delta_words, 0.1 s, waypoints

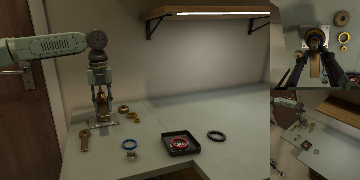R -135 250 586, -1 100 1, 96 0 27, 36. Camera 339, -1 31 95, 100 4 0

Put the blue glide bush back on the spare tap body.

R right 0 tipaway 0
